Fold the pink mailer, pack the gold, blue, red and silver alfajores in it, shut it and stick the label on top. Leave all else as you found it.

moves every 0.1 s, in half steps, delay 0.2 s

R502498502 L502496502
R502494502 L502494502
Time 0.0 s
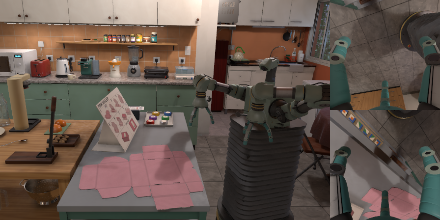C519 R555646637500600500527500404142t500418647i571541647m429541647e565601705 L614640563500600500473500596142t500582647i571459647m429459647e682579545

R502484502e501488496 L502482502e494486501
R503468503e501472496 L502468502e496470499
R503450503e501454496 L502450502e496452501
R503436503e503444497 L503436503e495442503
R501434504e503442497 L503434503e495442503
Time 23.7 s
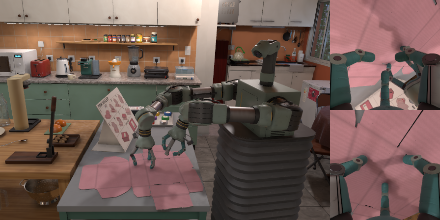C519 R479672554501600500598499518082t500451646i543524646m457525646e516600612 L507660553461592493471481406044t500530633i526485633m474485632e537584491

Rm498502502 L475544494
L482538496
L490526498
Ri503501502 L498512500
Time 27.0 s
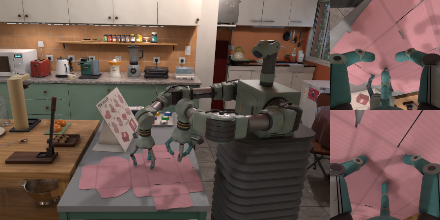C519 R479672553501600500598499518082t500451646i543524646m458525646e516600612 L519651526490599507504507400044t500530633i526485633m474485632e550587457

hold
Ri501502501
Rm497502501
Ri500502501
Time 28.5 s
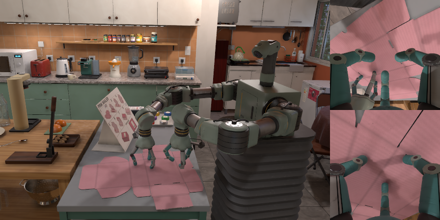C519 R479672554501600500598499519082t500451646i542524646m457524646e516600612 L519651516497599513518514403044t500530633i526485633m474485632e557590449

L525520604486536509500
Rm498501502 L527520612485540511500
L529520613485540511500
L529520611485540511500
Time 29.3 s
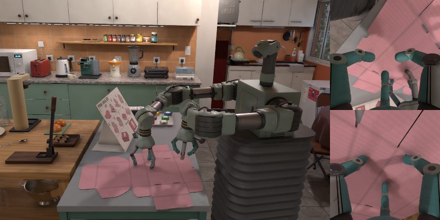C519 R479672554501600500598499519082t500451646i542524646m457524647e516600613 L526658546490600501481499402044t500530633i526485633m474485632e542589474

L537558547
L538568525498508500500
Rm499502501 L527564510500502500500
L514556503502500502500
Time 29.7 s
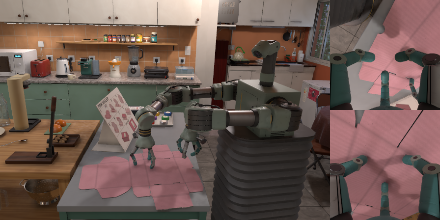C519 R479672554501600500598499519082t500451646i542524646m457524647e516600613 L531665557487599497467493406044t500530633i526485633m474485632e537590490

L502542500
Rm499502500 L498532498500500502500
L497518497
Rm500501500 L494508499
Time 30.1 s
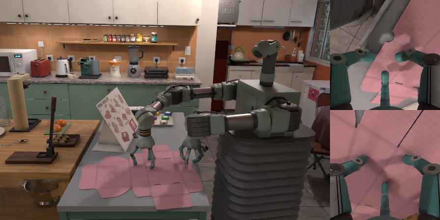C519 R479672554501600500598499518082t500451646i542524646m457524647e516600613 L533675558487599498467493406044t500530633i526485633m474485632e536598492

hold
hold
Rm500502501 Li501500501
hold
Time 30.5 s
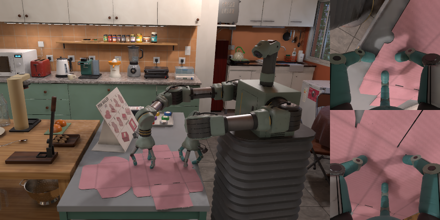C519 R480672554501600500598499518082t500451646i542524646m457524646e516600612 L533676558487599497467493406044t500530633i526485632m474485632e536599492

hold
L491502496
Rm501502501 L485504495499500504500
L485500495499500514500
Rm501502502 L493496496497500524500i500500502
L497494497495500534500
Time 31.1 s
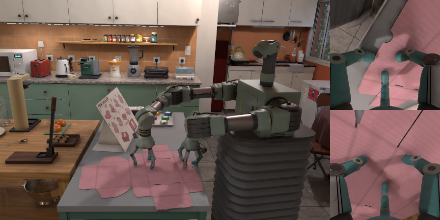C519 R479672554501600500598499518082t500451646i542524646m457524646e516600612 L532676558487599497467493406044t500530633i527485632m474485632e536599492

L498492498494500536500i498501502
L500492500492500535500i497502502
L498490498493498533500i496502502
Ri500502502 L498488500493498531500i496503502
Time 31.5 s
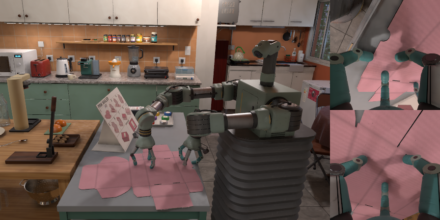C519 R480672554501600500598499518082t500451646i543524646m458524647e516600612 L531675558475597496468487406046t500530633i529483632m474485632e536597495

Rm501502501 L497482497496500528500i495503501
L492472498497500524500
Ri500502501m501502500 L491464496496500520500i493505498
L490468498i491506497
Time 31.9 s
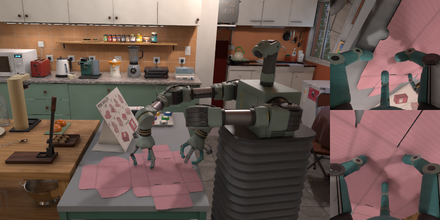C519 R480672554501600500598499518082t500451646i542524647m458524647e516600612 L531672558457590492471478407047t500530633i530482635m474485632e535593502

L490478498i489507496
Li487507495
Li486507494
Li485508493
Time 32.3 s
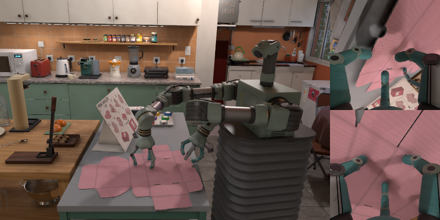C519 R479672554501600500598499518081t500451646i542524647m458524647e516600612 L531668557450586491473474407049t500530633i533482636m474485632e535588505

Ri501503501 Li484508492
Li484508492
Li484508492
hold
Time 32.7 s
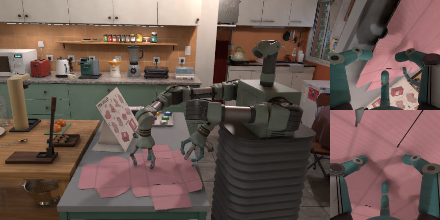C519 R479672554500600500598500518081t500451646i542524647m458524647e516600612 L531668557450586491473474407047t500530633i531483634m474485632e535588505

Rm501503501
Li486506495
Li487506495
hold
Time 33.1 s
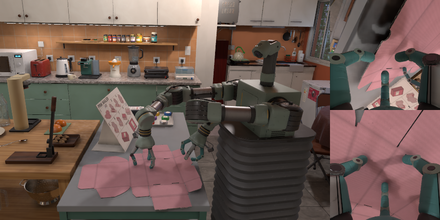C519 R479672554500600500598500518081t500451646i542524647m458524646e516600612 L531668557450586491473474407044t500530633i527485631m474485632e535588505

Ri501504501 Li488505496
hold
Rm500504501 Li489504498
L488492499
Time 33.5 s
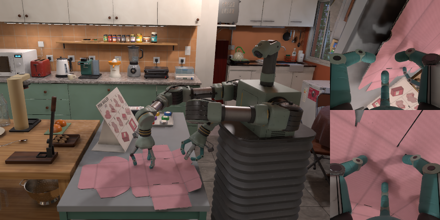C519 R479672554500600500598500518081t500451646i542524647m458524647e516600612 L531668557450586491473474407043t500530633i525486630m474485632e535588505

Ri501505501 L479476495502500502500
L467460493i490504498e504462474
L455448490e506456471
L457450491500500500500i504498502
L453462492502502492500i509496503
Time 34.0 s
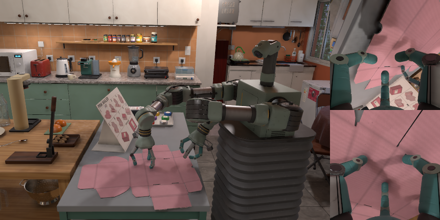C519 R479672554500600500598500518081t500451646i542524647m458524647e516600612 L529665557450586491473474407038t500530633i518488630m474485632e535586503

L445476490503502484500i510496503
L437490488505500479500
Ri501504501 L435500488505500479500
L435504488
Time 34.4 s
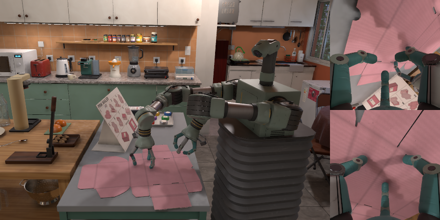C519 R479672554500600500598500519081t500451646i542524646m458525647e516600612 L521658556453588492471476407042t500530633i523486632m474485632e536581497

Rm499503501 L435510488
L437520488
L443530490
Rm499503500 L453540492
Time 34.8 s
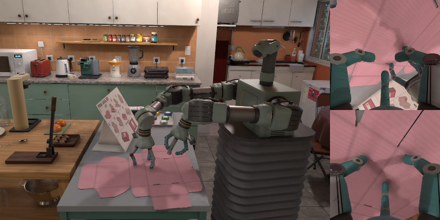C519 R479672554500600500598500519081t500451646i542525646m458525647e516600612 L510659553461592494469481407044t500530633i526485632m474485632e537584491

L464544494
L476542497
L486536497
Rm499503501 L492524498
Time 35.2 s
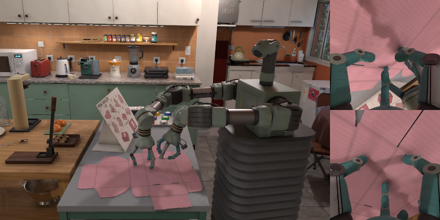C519 R479672554500600500598500519081t500451646i542524646m458525646e516600612 L501665552462592494469481407044t500530633i526485632m474485632e537589490

L498508500
L506482501
L518458504
L538440506
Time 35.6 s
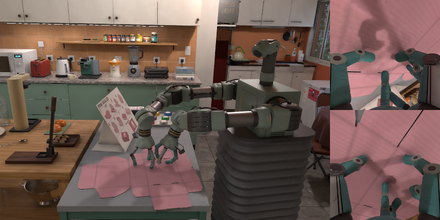C519 R479672554500600500598500519082t500451646i542524646m458525646e516600612 L499670551461592494469481407044t500530633i526485632m474485632e536593491

L556438508e503448503
Rm499502502 L573450512e503454507
L583466514497500503500
L583480514498500510500
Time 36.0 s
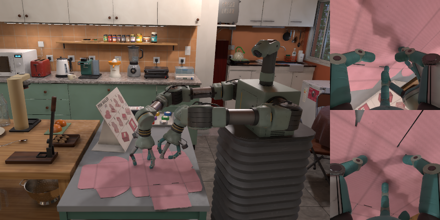C519 R479672554500600500598500519082t500451646i542524646m458525646e516600612 L504662552461592494469481407044t500530633i526485632m474485632e537587490

L567482511498500510500
Rm498503501 L538468504501498494500
L510454494505496477500
L496456471511490468500
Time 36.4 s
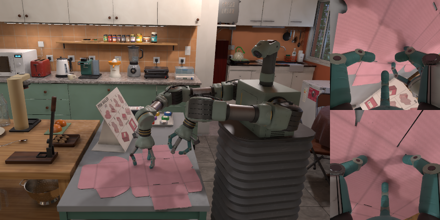C519 R479672554500600500598500519081t500451646i542524646m458524647e516600613 L516658555457590493470478407044t500530633i526485632m474485632e537581493

L494468443515482468500
L497484420518472473500
L498494407520468476500
L499500402519464478500
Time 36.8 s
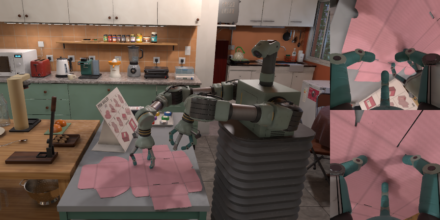C519 R479672554500600500598500519081t500451646i542524646m458524647e516600612 L518652553468595495471485405044t500530633i526485632m474485632e539579486

L499500402519464478500
L499500402519464478500
L499500402519464478500
L499502402519464478500
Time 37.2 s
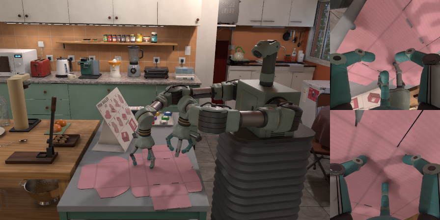C519 R479672554500600500598500519081t500451646i542524646m458524647e516600613 L518651536484599502491501400044t500530633i526485632m474485632e545584467

L499500410516468481500
Ri501505502 L499500440511480486500
L500498471506490493500
hold
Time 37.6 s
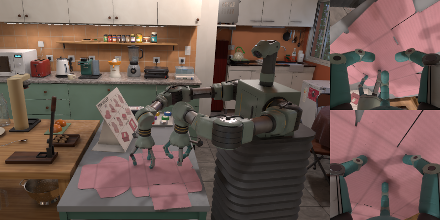C519 R479672554500600500598500519081t500451646i542524646m458524647e516600613 L518651519495599511512512401044t500530633i526485632m474485632e555589451

hold
Rm497503500 L510506539493512505500e478494526
L519512574488524510500e458486554
Ri501505501 L527516604484536515500e439490585
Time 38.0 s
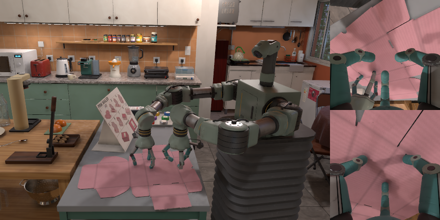C519 R479672553500600500598500519081t500451646i542524647m458524647e516600612 L518651516498599514517514402044t500530633i526485632m474485632e557590448

Rm496503501 L529518611483538515500e439488593
L529518613483538515500
L529520611483538515500
Rm497502501 L529518611483538515500
